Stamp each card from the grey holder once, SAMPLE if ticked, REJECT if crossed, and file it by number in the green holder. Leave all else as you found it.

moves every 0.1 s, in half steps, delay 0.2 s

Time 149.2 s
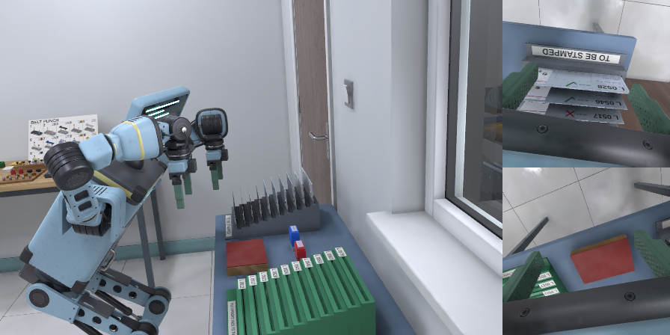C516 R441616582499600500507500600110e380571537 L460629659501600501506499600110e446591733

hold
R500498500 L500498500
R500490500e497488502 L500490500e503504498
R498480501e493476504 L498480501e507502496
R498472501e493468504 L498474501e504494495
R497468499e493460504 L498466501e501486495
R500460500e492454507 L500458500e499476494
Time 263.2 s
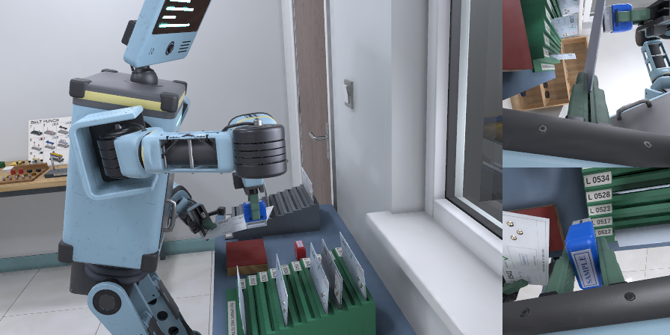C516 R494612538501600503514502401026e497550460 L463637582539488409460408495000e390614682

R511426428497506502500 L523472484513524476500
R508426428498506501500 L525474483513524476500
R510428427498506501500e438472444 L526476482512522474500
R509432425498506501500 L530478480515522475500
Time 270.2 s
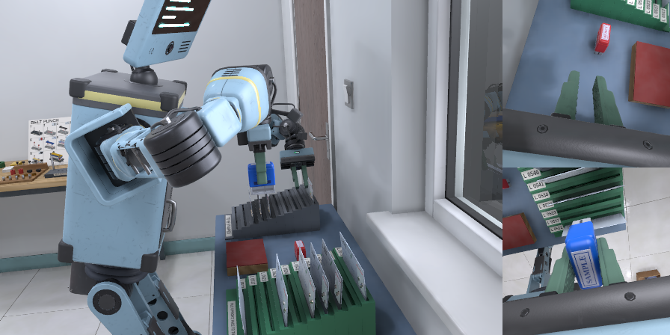C516 R500580503500600500506500400026e470541433 L532622618504570429400502496019e461580696

L515494607
L515494607
L514494606
L513494604501498497500
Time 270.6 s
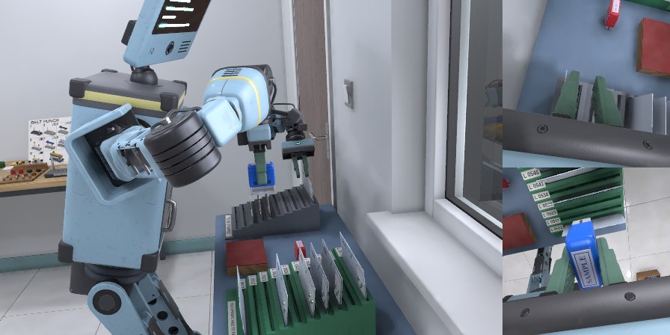C516 R500580503500600500506500400026e470541433 L535620642505570429400503496019e457577699

L514496606
L512500607
L510506592499500498500
R500500500 L508514568
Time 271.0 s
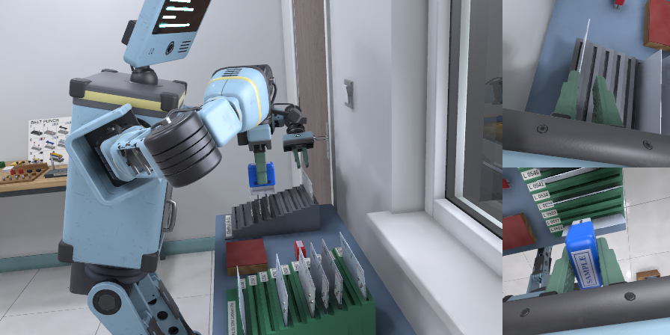C516 R500580503500600500506500400026e470541433 L539619665507570429400504495019e458576699

L504514542
L503508517
hold
hold
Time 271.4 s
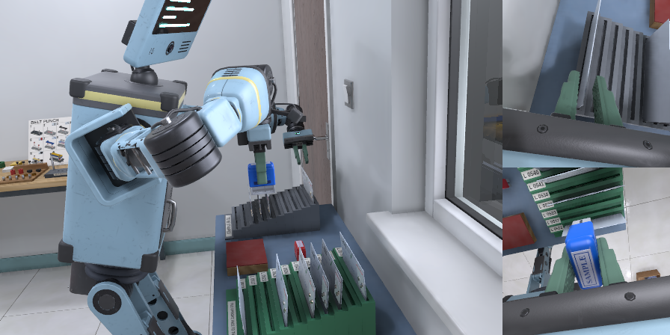C516 R500580503500600500506500400026e470541433 L540621679507570429400505495019e462576697

hold
L498524501
L498548501503500501500
L499558498
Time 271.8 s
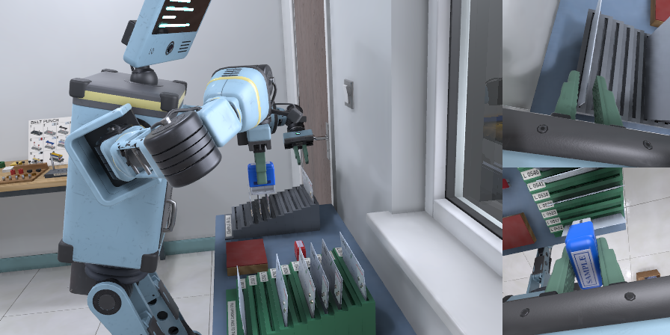C516 R500580503500600500506500400026e470541433 L540621679507570429400505495019e462577697

L499556498
L498550501
L500536500
L500518500
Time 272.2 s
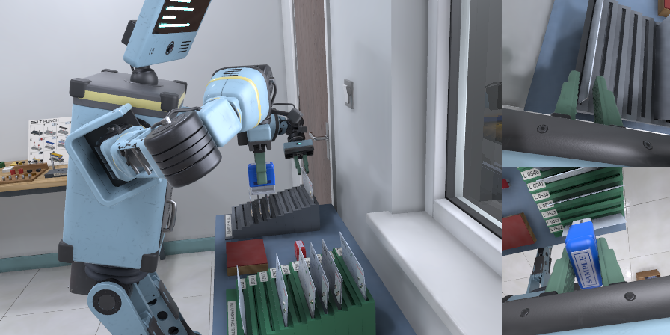C516 R500580503500600500506500400026e470541433 L540634679507571430400505495019e463582694

hold
hold
L500500500500500500482
hold
